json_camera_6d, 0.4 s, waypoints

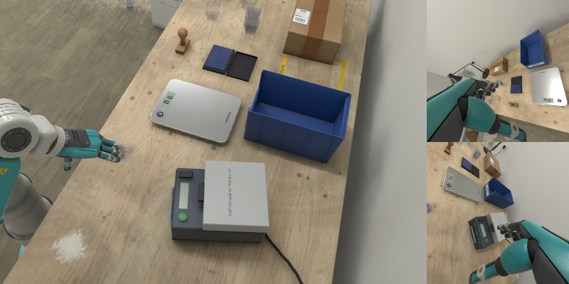R -205 27 617, -6 56 83, 89 -34 30, 63, tips 10 -8 81, 14 69 82, 3 70 83, -8 70 80, -19 69 68. L -174 -325 655, -6 56 83, -89 34 -30, 63, tips 10 8 81, 14 -69 82, 3 -70 83, -8 -70 80, -19 -69 68. Camera 810, 6 -56 -83
{"right": {"position": [-0.205, 0.027, 0.617], "rotation": [-0.448, -0.755, 0.479, 0.892, -0.341, 0.297], "gripper": 0.063, "thumb": [0.010, -0.008, 0.081], "index": [0.014, 0.069, 0.082], "middle": [0.003, 0.070, 0.083], "ring": [-0.008, 0.070, 0.080], "little": [-0.019, 0.069, 0.068]}, "left": {"position": [-0.174, -0.325, 0.655], "rotation": [0.447, 0.756, -0.478, -0.892, 0.340, -0.297], "gripper": 0.063, "thumb": [0.010, 0.008, 0.081], "index": [0.014, -0.069, 0.082], "middle": [0.003, -0.070, 0.083], "ring": [-0.008, -0.070, 0.080], "little": [-0.019, -0.069, 0.068]}}

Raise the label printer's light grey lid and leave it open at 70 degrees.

{"right": {"position": [-0.197, 0.056, 0.639], "rotation": [-0.708, -0.415, 0.572, 0.704, -0.481, 0.523], "gripper": 0.063, "thumb": [0.010, -0.008, 0.081], "index": [0.014, 0.069, 0.082], "middle": [0.003, 0.070, 0.083], "ring": [-0.008, 0.070, 0.080], "little": [-0.019, 0.069, 0.068]}, "left": {"position": [-0.174, -0.324, 0.655], "rotation": [0.447, 0.756, -0.479, -0.892, 0.341, -0.296], "gripper": 0.063, "thumb": [0.010, 0.008, 0.081], "index": [0.014, -0.069, 0.082], "middle": [0.003, -0.070, 0.083], "ring": [-0.008, -0.070, 0.080], "little": [-0.019, -0.069, 0.068]}}
